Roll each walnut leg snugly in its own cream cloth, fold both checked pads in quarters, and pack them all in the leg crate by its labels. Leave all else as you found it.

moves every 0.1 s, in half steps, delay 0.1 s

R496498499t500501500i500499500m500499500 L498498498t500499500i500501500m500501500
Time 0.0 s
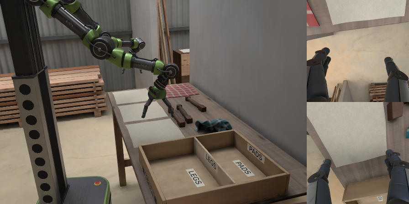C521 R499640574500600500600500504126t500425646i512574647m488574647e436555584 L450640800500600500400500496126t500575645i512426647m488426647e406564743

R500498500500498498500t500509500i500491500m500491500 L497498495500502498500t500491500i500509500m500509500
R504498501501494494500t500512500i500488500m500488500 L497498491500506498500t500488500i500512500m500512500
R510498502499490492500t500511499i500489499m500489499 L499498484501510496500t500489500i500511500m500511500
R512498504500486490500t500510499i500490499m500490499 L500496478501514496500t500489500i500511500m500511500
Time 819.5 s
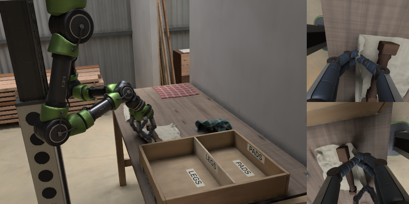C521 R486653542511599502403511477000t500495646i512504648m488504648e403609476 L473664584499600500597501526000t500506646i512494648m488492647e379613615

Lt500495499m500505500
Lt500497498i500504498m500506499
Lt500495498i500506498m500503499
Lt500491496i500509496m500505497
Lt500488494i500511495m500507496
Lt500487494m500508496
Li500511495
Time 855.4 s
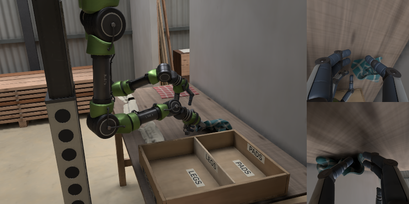C521 R548662575530573561408505539022t500480645i512519646m488519646e444615497 L537642608522597510589476538034t500526645i512475647m488475646e428616611

hold
hold
hold
R500500504
R503500510
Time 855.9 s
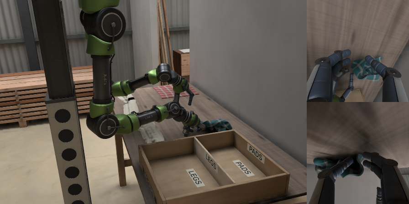C521 R547663576531571564409503541022t500480645i512519646m488519646e444615497 L537642608522597510589476538034t500526645i512475647m488475646e428616611

R504500517500498500500
R504500521
R505502524500496500500
R505502526
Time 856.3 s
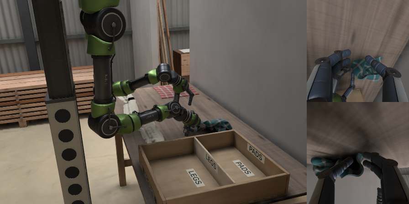C521 R548663578530571564408503540022t500480645i512519646m488519646e446615498 L537642608522597510589476538034t500526645i512475647m488475646e428616611

R506502526
R505500524500498500500
R504502521500498500500
R504500517
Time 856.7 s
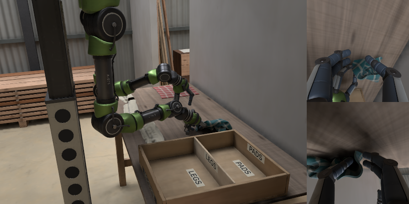C521 R549664582529571564408503539022t500480645i512519646m488519646e449615500 L537642608522597510589476538034t500526645i512475647m488475646e428616611

hold
hold
hold
hold
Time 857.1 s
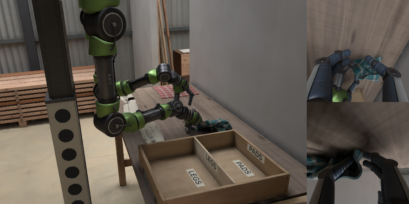C521 R550664585529571564408503538022t500480645i512519646m488519646e451615502 L537642608522597510589476538034t500526645i512475647m488475646e428616611

Rt500505500i500496500m500495500
hold
Rt500505500i500496500m500495500
Rt500505500i500496500m500495500
Rt500505500i500496500m500495500
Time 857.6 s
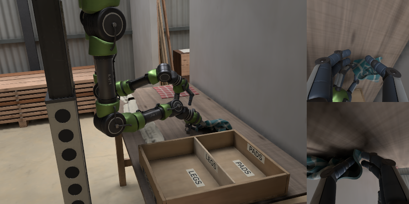C521 R550664585529571564408503538013t500485646i512515646m488514646e451615502 L537642608522597510589476538034t500526645i512475647m488475646e428616611

Rt500505500i500496500m500495500
Rt500505500i500496500m500495500
Rt500505500i500496500m500495500
Rt500505500i500496500m500495500
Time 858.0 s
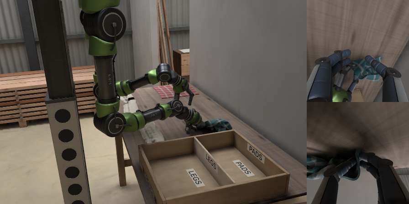C521 R550664585529571564408503538002t500491646i512511646m488508647e451615502 L537642608522597510589476538034t500526645i512475647m488475646e428616611

Rt500505500i500495500m500495500
Rt500506499i500495500m500493499
Rt500502499i500495500
Ri500493499m500496498
Ri500493499
Rt500507497i500496498m500494497
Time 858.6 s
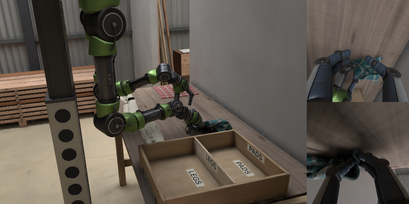C521 R550664585529571564408503538000t500491647i512507648m488506648e451615502 L537642608522597510589476538034t500526645i512475647m488475646e428616611

Rt500512495i500493496m500491496
Rt500517492i500490494m500487494
Rt500517492i500489494
hold
Rm500487494
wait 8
R499492497498496499500 L497498501
R500482496494494500500
R503468493488492502500 L497496503
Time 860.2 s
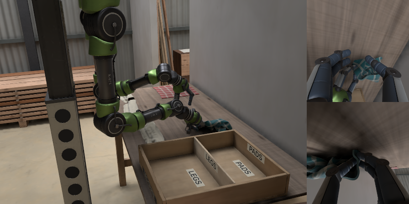C521 R550664584528571564407504537000t500493646i512506647m488506647e451615502 L537642608522597510589476538034t500526645i512475647m488475646e428616611

R506458492484490502500 L494496504
R507448488479488504500 L493496508
R511440485475486503500 L493494508
R509436484471486503500 L492494510
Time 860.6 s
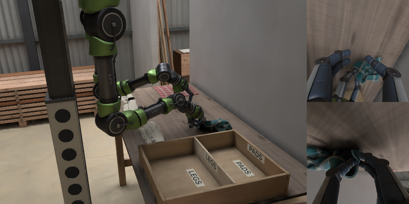C521 R551657583524577559405506531000t500493646i512506647m488506647e452616503 L537641609522597509589476538034t500526645i512475647m488475646e427616611

R509440482467486502500 L492494510
R509442484465484501500 L492494510
R509444484466484499500 L492494510
R509444484468486500500 L490492509
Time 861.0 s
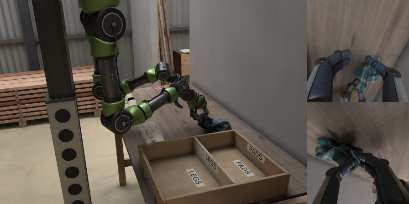C521 R553647579519587545403510521000t500493646i512506647m488505647e457616506 L536641611522597509589476538034t500526645i512475647m488475646e426616611

R507444483468486500500 L490492509
R506444485466486499500 L490492509
R505444487467486497500 L492492510
R503444488467486495500 L493492508
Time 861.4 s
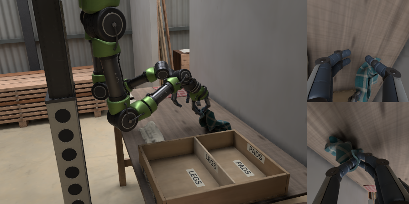C521 R554638576516594529402513511000t500493646i512506647m488505647e463615511 L534639612522597510589476538034t500526645i512475647m488475646e425616611

R503442488466486493500 L493492508
R503442488467486491500 L493492508
R503442488467488491500 L493490508
R500442489467488491500 L493490508
